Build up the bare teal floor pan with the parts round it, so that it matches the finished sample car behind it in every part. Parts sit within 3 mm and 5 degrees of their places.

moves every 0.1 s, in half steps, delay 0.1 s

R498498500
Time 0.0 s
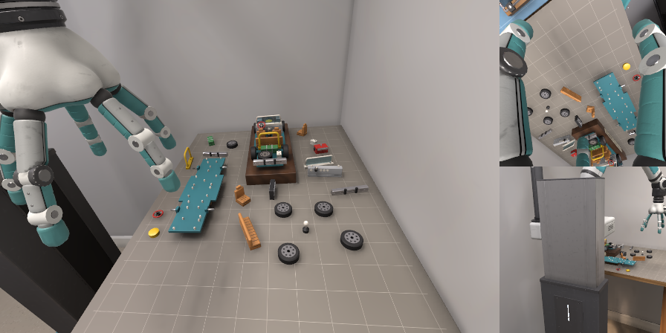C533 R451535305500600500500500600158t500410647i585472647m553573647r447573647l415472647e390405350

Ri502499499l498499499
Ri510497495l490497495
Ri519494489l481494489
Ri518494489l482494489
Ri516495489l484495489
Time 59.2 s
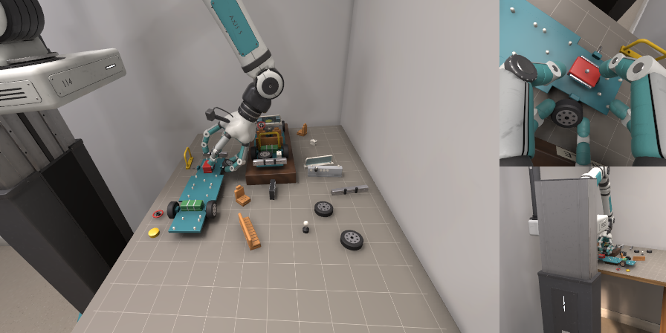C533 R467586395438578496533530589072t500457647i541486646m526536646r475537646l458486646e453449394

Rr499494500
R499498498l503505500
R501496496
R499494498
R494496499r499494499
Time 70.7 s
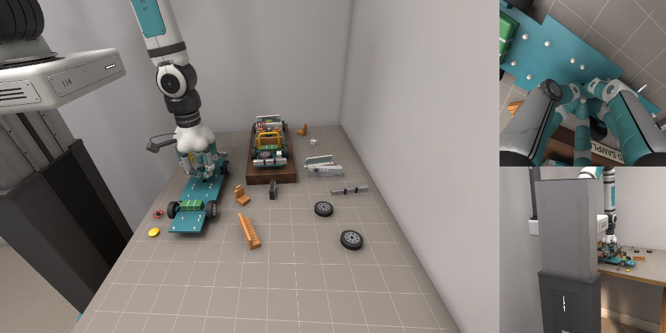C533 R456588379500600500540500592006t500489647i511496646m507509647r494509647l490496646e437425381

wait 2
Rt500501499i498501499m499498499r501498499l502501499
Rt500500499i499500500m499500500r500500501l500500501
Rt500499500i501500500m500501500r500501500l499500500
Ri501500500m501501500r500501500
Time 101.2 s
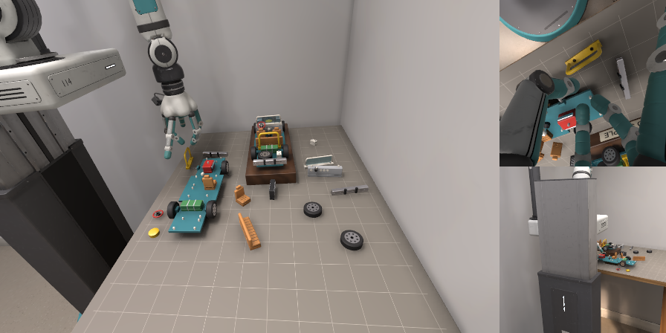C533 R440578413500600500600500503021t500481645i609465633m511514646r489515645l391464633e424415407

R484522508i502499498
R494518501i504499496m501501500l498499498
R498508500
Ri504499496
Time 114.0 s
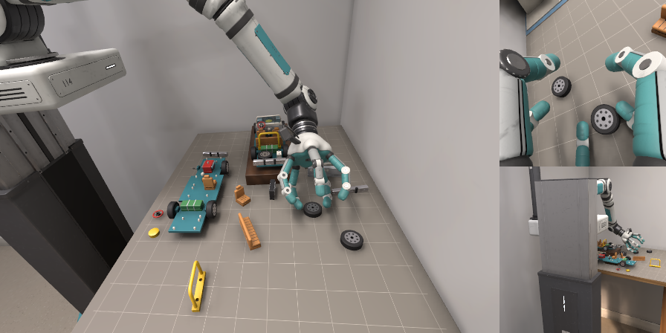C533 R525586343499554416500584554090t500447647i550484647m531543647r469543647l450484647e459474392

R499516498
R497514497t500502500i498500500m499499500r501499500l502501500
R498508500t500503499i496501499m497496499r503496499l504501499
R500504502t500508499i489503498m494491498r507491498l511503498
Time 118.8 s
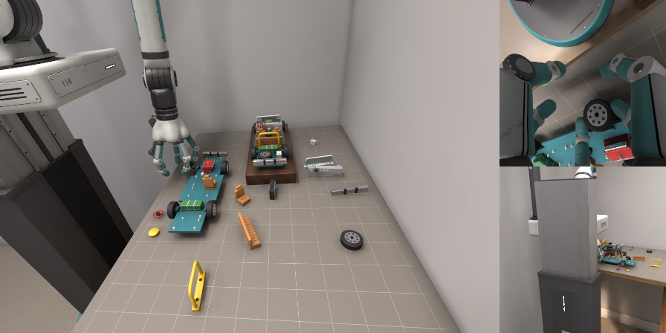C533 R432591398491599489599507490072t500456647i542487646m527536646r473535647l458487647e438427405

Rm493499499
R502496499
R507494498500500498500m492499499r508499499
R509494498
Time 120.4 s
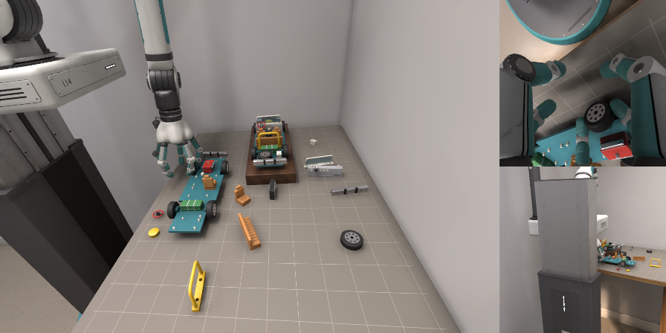C533 R435592397492599489599506489072t500456647i542487646m526536647r473536647l458487647e439428404

R511498496
R507498498r510499498
hold
hold
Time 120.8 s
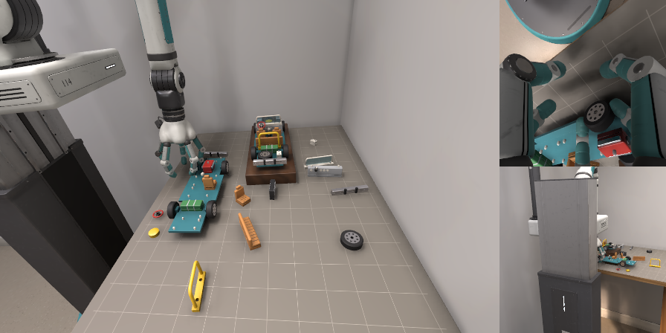C533 R437592397492599489599507489072t500456647i542487646m526535647r474536647l458487647e439428403

Rm492500498
Rt500498500i502499500m493501498r509500498l498499500
Rt500495500i505498500m495505498r507503498l495498500
Rt500493500i507497500m497507499r505506498l493497500
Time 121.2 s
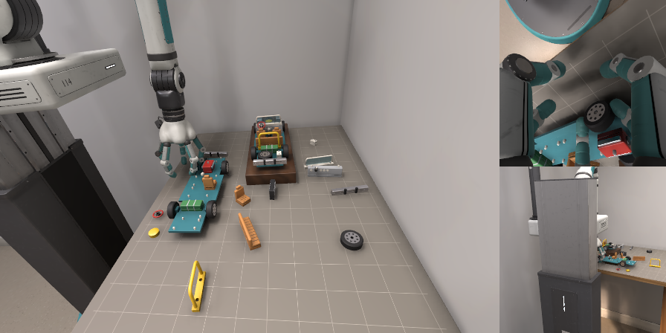C533 R437592397492599489599507489073t500455647i543487646m526535646r474536647l457486647e439428403

Rm497508499r504507498
Rm498508500r503506499
Rm498508500
Rm499508500r502504500l499500500
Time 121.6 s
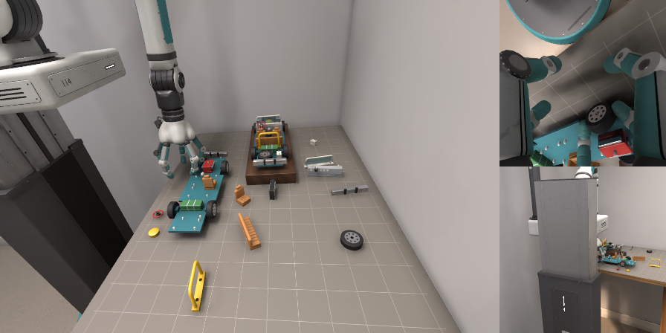C533 R436592397492599489599507489082t500449647i548484646m527539646r473542646l452484647e439428403

R500496498m500508500
R500490498r501502500
R500480500m501507501
R503468497499502498500t500499500i501500500m501506501r500501500
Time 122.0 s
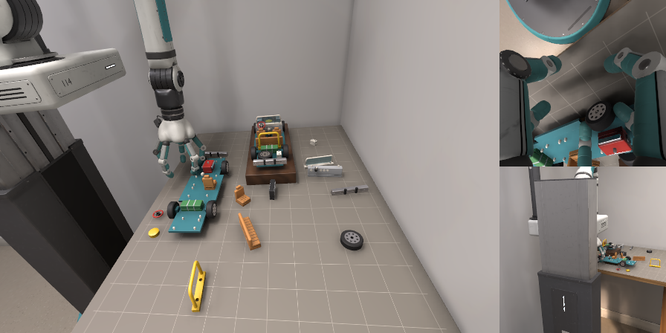C533 R436591397492599489599507490086t500449647i549484646m528542646r473544646l451484647e438428403

R518458486495510495500m502502501r498499501
R538454472492520490500m502497500r496498501
R564460456490536489500m502496500
R585468444488552489500m501496500r498498500
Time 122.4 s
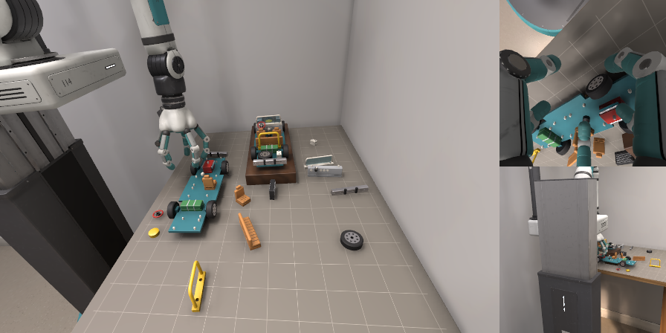C533 R442582393496599485598501479090t500448647i549484646m530545647r470543647l451484647e432420401

R594476440488560491500
R596482441489562493500
R594486440495564495500
R592488440499566496500
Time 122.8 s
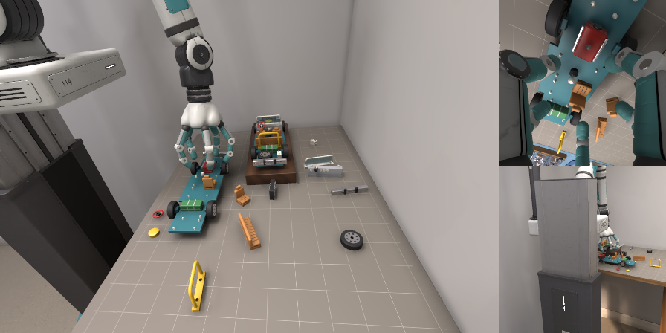C533 R463578380493598480578493438088t500448647i549484646m530542647r469542646l451484647e433420392

R591490439503566497500
R591492439507564498500
R591496439513562497500
R591498437518562494500
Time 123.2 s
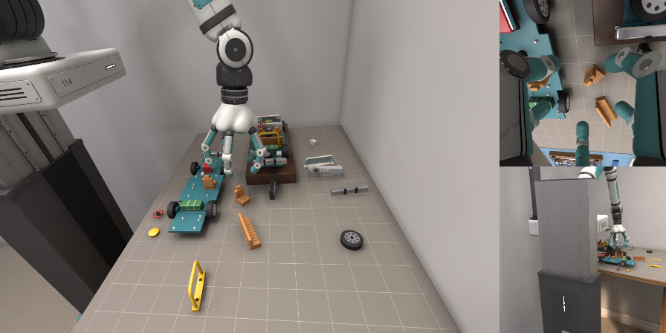C533 R483576368487599489539495408088t500448647i549484646m530542647r469542646l451484647e438426382

R591498435520560493500
R591498435525558491500
R593502436528558488500
R594504434530556487500
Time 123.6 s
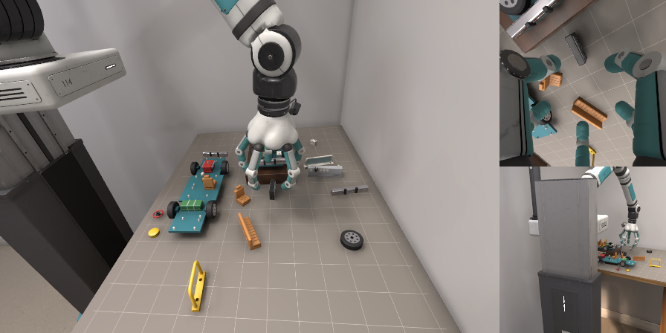C533 R504576355491599511494511401088t500448647i549484646m530542647r469542646l451484647e443436369

R594506434533552483500
R594510434533548481500
R591514435534542479500
R588518441532534477500
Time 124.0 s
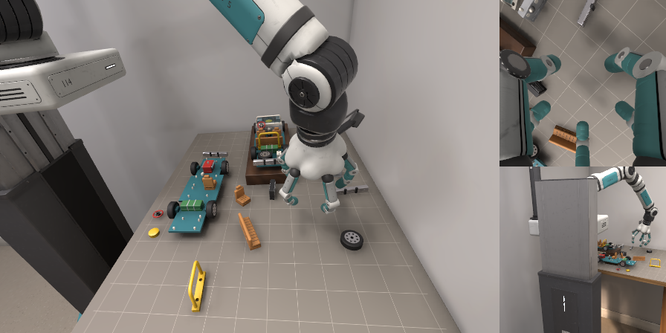C533 R526578341511593535461536416088t500448647i549484646m530542647r469542646l451484647e447452354

R574524450525526479500
R557526460519516482500
R537528476510508486500
R519530490504502493500
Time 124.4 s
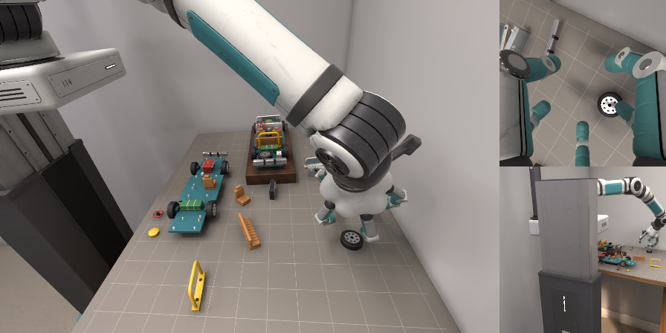C533 R541583331530583547454556431088t500448647i549484646m530542647r469542646l451484647e448474345

R506520499501500496500
hold
hold
hold
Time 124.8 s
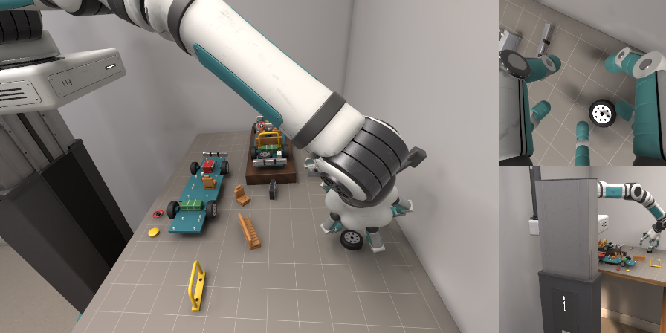C533 R543586330532582548455558432088t500448647i549484646m530542647r469542646l451484647e448482344

hold
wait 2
R499496504
hold
hold
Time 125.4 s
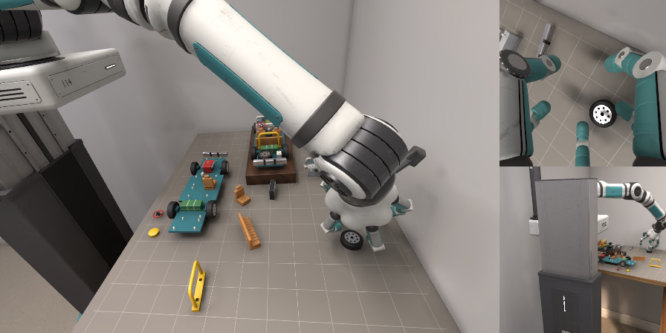C533 R543586331532582548455558432088t500448647i549484646m530542647r469542646l451484647e448481344

hold
R496508501
R493516502
R495518503
R498514501
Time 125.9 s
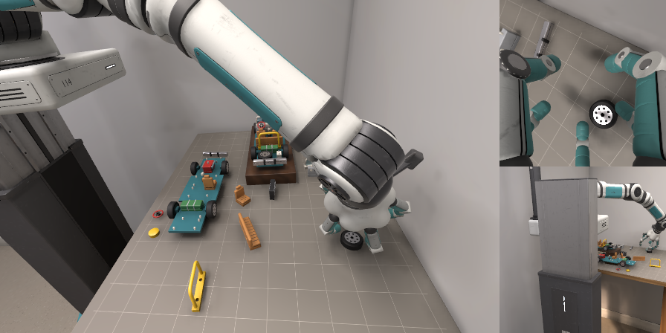C533 R543588331532582548455558432088t500448647i549484646m530542647r469542646l451484647e448483344

R498516501
R498514501t500502500i499500500m499499500r501499500l501500500
R498508500t500503500i496501500m497496500r503496500l504501500
R496502499t500501500i499500500m499499500r501499500l501500500
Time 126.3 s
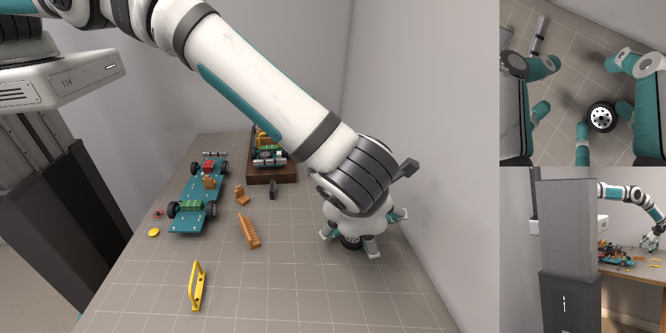C533 R543592331532582548455558432088t500448647i549484646m530542647r469542646l451484647e448486344

R496500499t500501500i498501500m499498500r501499500l502501500
R496500499
R496500499
Rt500502500i499500500m499499500r501499500l501501500
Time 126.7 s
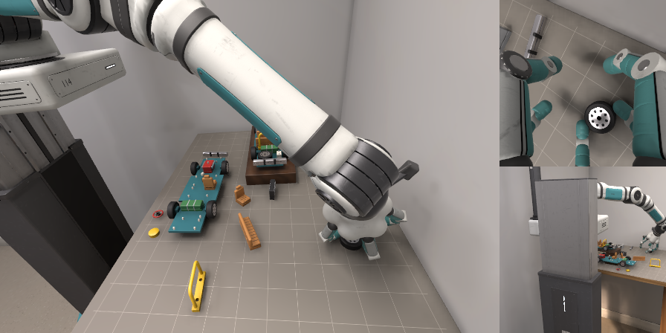C533 R542593330532582548455558432082t500450647i547485646m529539647r471539646l453485647e448487344

Rt500501500i499500500l502500500
Rt500504499i494502499m496495499r504496499l506502499
Rt500504499i494502499m496495499r504496499l506502499
Rt500504499i494502499m496495499r504496499l505502499
Rt500503500i496501500r504496500l504501500
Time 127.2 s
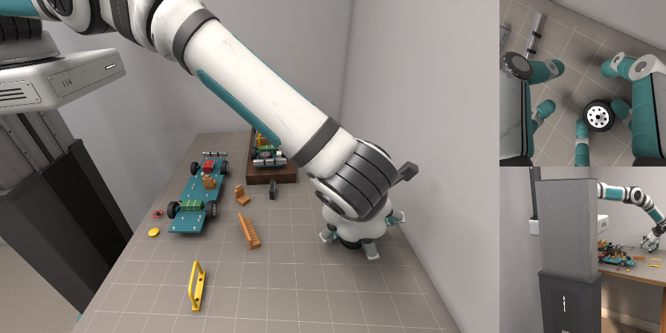C533 R542593330532582548455558432074t500454646i542486646m527535646r472536646l459487646e448487344

Rt500500501i501500501m499502501r501501501l499500501
Ri500500501m498500500r502500500l501500500
Rt500502500i497501499m495497499r504497499l504501499
R498494501t500501500i501500500m498501500r502500500l498499500
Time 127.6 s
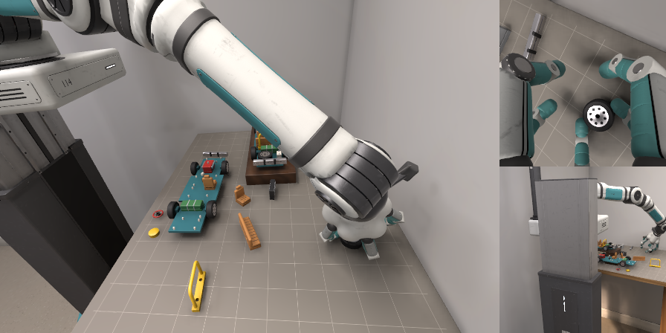C533 R542593330532582548455558432074t500455647i541487646m528535647r472536646l460487646e448487344

R498490501r502500500
R498480501m498502500r503501500
R493470502500500502500m497501500
R476462505497500503500r504500500
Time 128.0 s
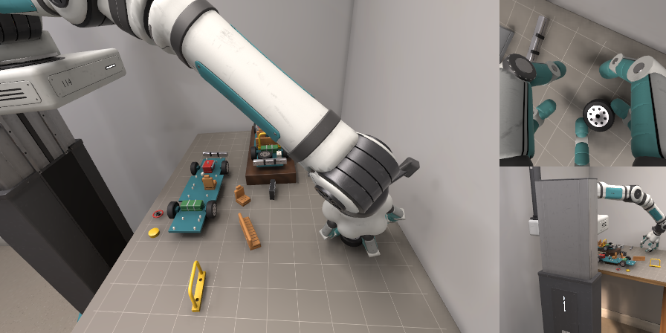C533 R542590330532582548455558432073t500456646i541487646m528536647r472536647l458486646e448485344

R455460510497496505500
R426462517497488505500m496500500
R405468520495480505500r504499500
R396476522495476505500
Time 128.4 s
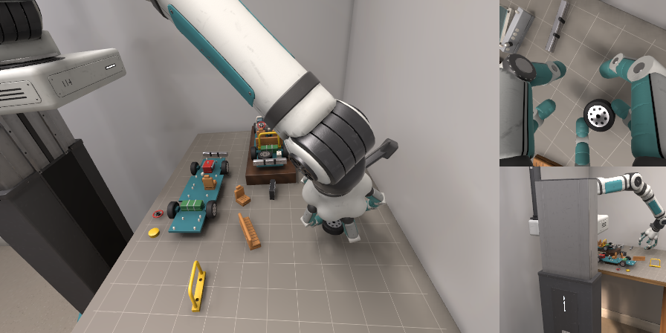C533 R530583333526584547457554428074t500456646i542487646m528537647r473536647l458486646e446468344

R394482524495474505500m495499499
R393488526497472503500r505499499
R392490524498470501500m495498499
R392492524500470502500m495498499
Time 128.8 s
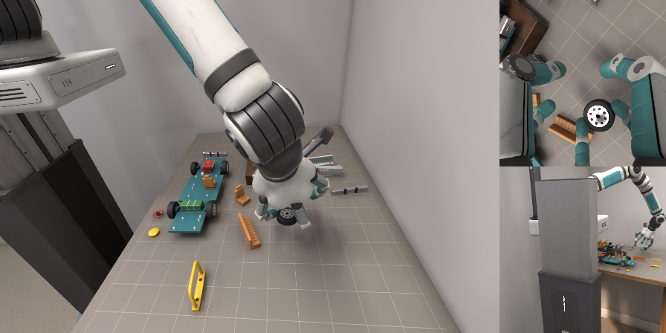C533 R507579338516586548471551419074t500456646i542487646m527537647r473536647l458486646e441451344

R392494524501470502500m494498499r505499499
R394498522502472500500r506499499
R394498522504472499500
R392500524504472499500
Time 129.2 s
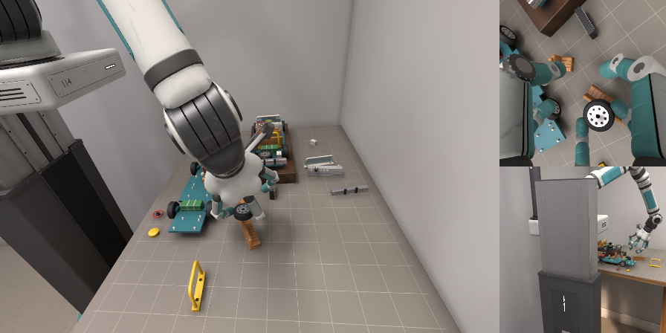C533 R484578343506586551489551415073t500456646i542487646m527536647r473536647l458486646e435441344

R392502522506474499500m494498499
R396504522506478499500
R405504520506482499500m493498499r507498499
R418506517506486501500
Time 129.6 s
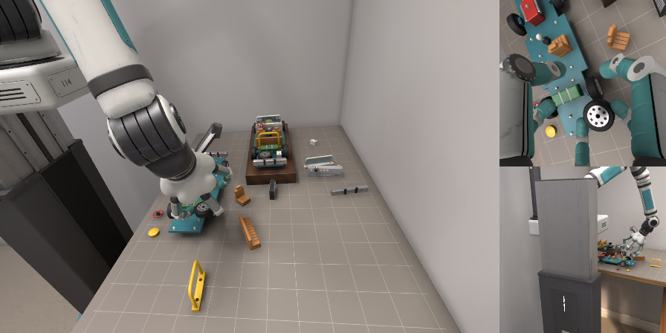C533 R461579348498583555505555417073t500456646i542487646m527536647r473536647l458486646e429435342

R433508515504490501500
R456516510
R478520505500498502500
R491512502
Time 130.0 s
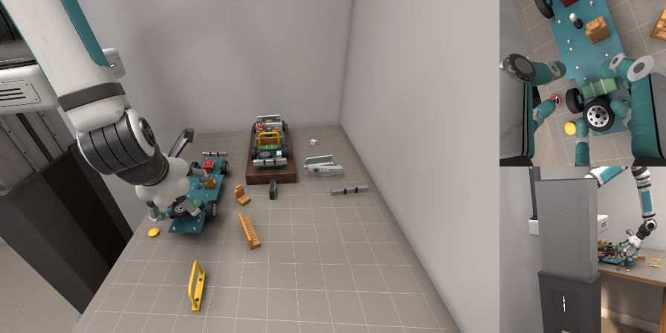C533 R449582350494582557509557418073t500456646i542487646m527536647r473536647l458486646e426435339

Rm492498498r508498498
hold
hold
hold
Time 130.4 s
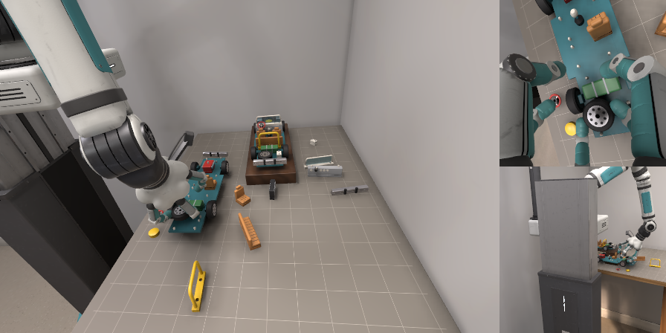C533 R448583350494582557509557418072t500456646i542487646m526535646r473536646l458486646e426436338

Rm492499499
R498500500r509498499
R499504498
R500506498m492499499
R500508500
R498508500
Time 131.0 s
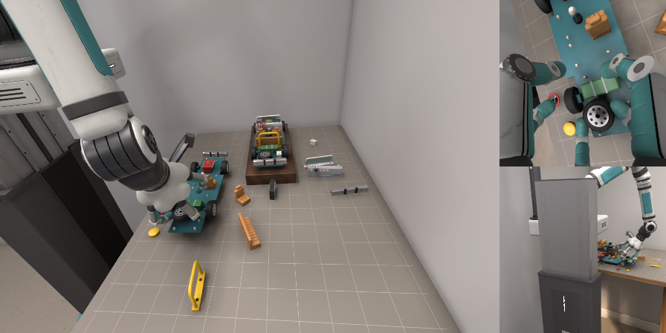C533 R448584350494582557509557418072t500456646i542487646m527535647r473536647l458486646e427437338

R498510500
R498508501m491499498
hold
R498500501
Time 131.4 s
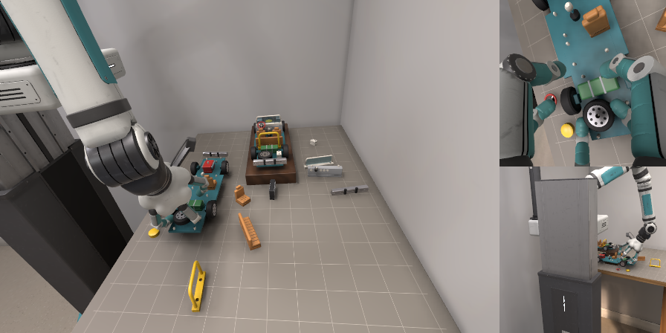C533 R448586350494582557509557418072t500456646i542487646m527535646r473535647l458486646e428439337

R498500501502500500500m491500499r510499498
hold
Rm490500499
Rt500496500i504498500m493504499r507503499l496499500
Rt500494500i505498500m494506499r506506499l495499500
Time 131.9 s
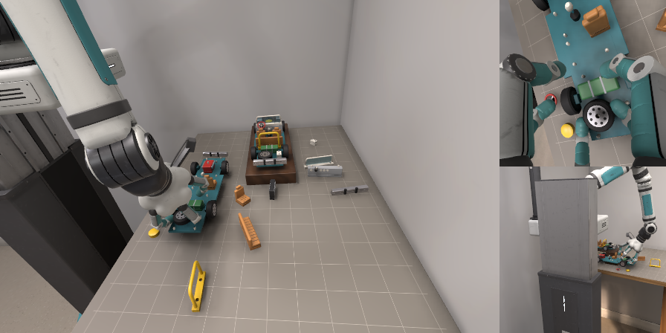C533 R448586350493582557509557419072t500456646i542487646m527535646r474535646l458486646e428439337

Rr505506499
Rm495507500r505506500
Rr505506500
Rm496507500r504506500
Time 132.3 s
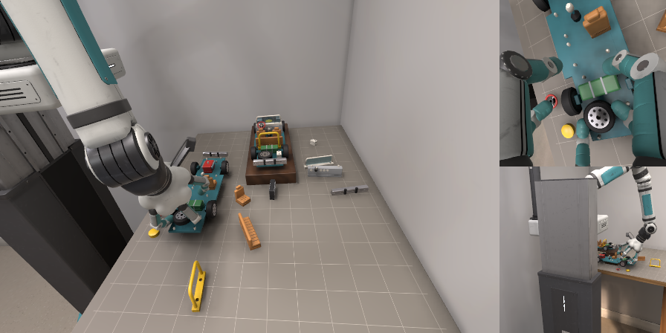C533 R448586350493582557509557419079t500451646i546485646m527538646r473538646l453485646e428439337

Rt500497500i503499500m498510501r502509501l497499500
R500500502m498510501r501510501
R500498502t500498500m499511501
R498498501r500510501
R498492501m501510501r500509501
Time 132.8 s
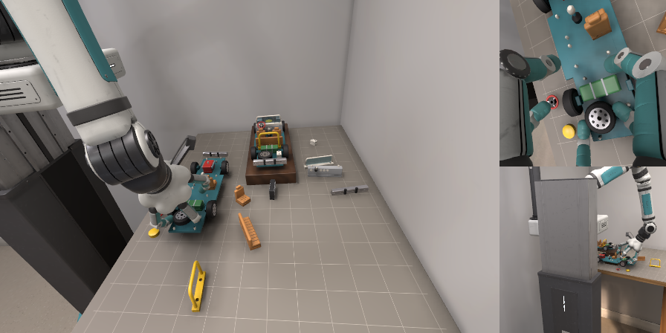C533 R448585351493582557509557419084t500448646i549484646m527541646r473541646l451484646e427438337

R500480500r499508501
R500466510498494500500r499506500
R502456527496486501500m502500500r499501500
R505458547488472505500m502494500r498495500
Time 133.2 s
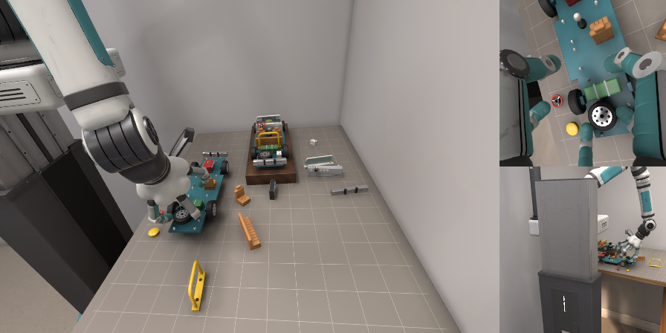C533 R448580352492583556512556418094t500448646i549484646m528550647r472549647l451484646e426435339

R508466562481458510500m502493500r498493500
R508474570477450509500t500503500i497501500m502495499r498495499l503501500
R508482570476446507500t500507500i494502500m499495499r501495499l506502500
R507488567474446504500t500510500i491503500m497494500r503494500l509503500
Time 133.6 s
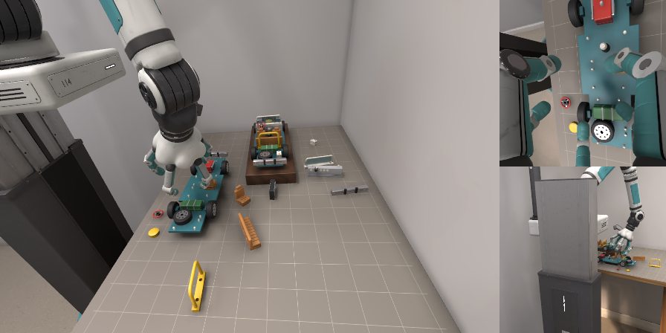C533 R450574365472588537535546418088t500449646i548484646m531543647r469543647l452485646e430426356

R507490567473448500500t500511500i489504500m495492500r505492500l511503500
R507492567474448496500t500511500i489504500m494491500r507491500l511503500
R504496569475448492500t500511500i489503500m493490500r507491500l511503500
R504498569477448486500t500505500i496501500m493491500r507491500l504501500
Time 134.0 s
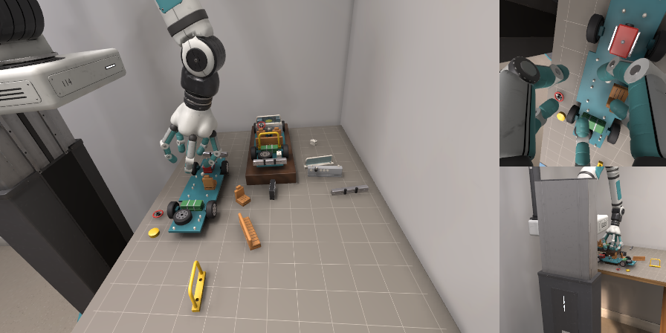C533 R452573378464593505566530431066t500463646i536488646m525534646r475535646l464488646e434422378

R502500570479448483500t500504500i496501500m494492500r506492500l504501500
R503502573484448480500t500502500i497501500m497496500r503496500l503501500
R504506577491448475500t500501500i499500500m499499500r500499500l501501500
R505512583498448475500t500504498i495502498m497496498r502496498l505502498
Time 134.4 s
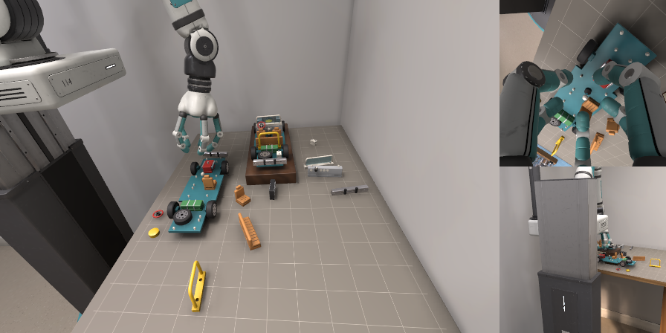C533 R453573394480596479591510460049t500468646i531490646m519526647r481527646l469490646e431418397

R506518588504450474500t500501500i499500500m499499500r501499500l501500500
R505528590509454478500t500501500i498501500m499498500r501498500l502500500
R506538588514460485500t500502500i497501499m498497499r502497499l503501499
R505548573514470491500i496502499r503496499l504502499
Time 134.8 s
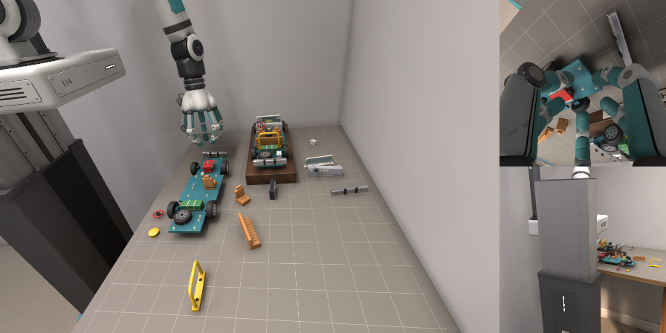C533 R456579414505598480600494495045t500470646i529490646m518525646r482525646l471490646e427419412

R504554550513482499500t500499501i501500501m501501501r500501501l499500501
R501552529508490502500
R502544511504496501500
R500528502502500500500
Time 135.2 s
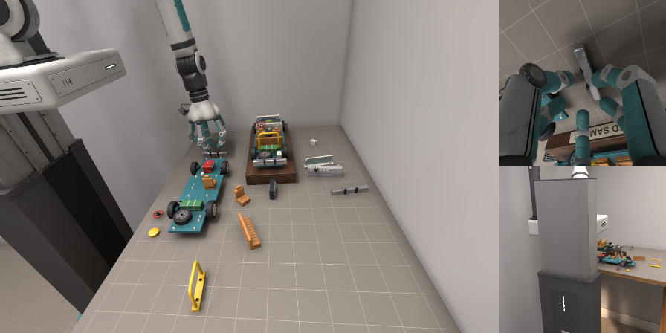C533 R457590424508599487599493508044t500470647i528491646m518524647r482525647l471491646e432427421

hold
R500500498502500500500
hold
hold
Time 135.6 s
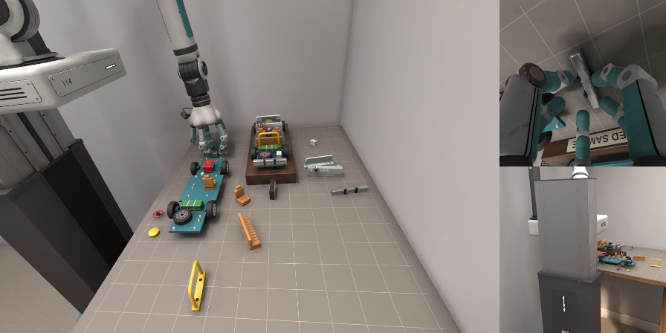C533 R457593424507599488600494508045t500470647i529491647m518525647r482525647l471491647e434431422

hold
hold
hold
R497498495
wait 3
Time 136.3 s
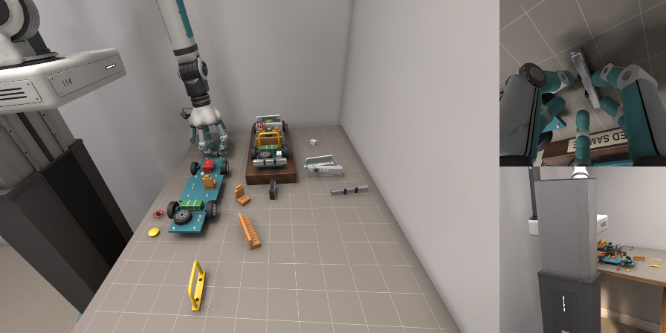C533 R457593424507599488600494508045t500470647i529491647m518525647r482525647l471491647e434431422

R498506500500498500500
R496512499500496500500
R497516497
R497516497t500502500i498500500m498498500r501498500l502500500
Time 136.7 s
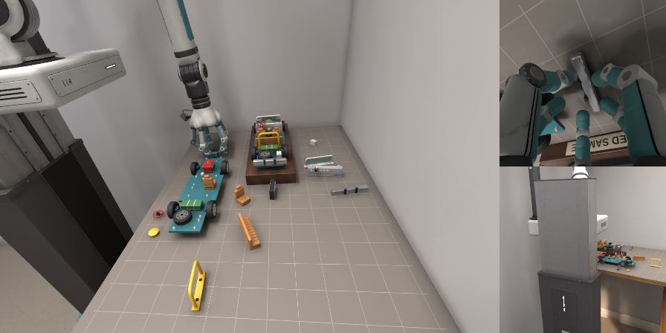C533 R457595424507599488599494509045t500470647i529491647m518525647r482525647l471491647e435432422

R496510499t500506500i495501500m496496500r503495500l505501500
R496502501m496496500
Rt500506500i495502500m497495500r503495500l505502500
R498498500t500505500i495502500m497495500r504495500l505502500
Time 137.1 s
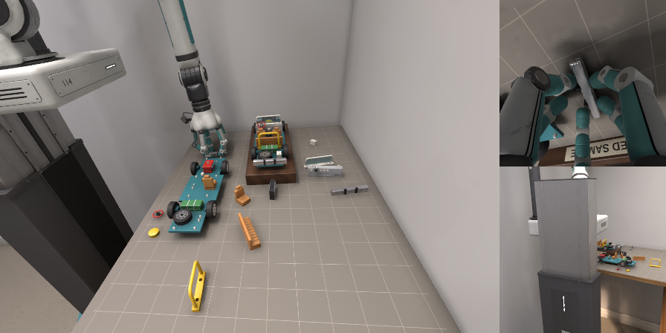C533 R456597424507599488599494509036t500475647i525492647m515521647r485521647l475491647e436434423

Rt500502500i498501500m499498500r501498500l503501500
Rt500504498i495502498m497496497r504496497l505502498
Ri495501497m497496497r504495497
R496496499r504496497l503501498
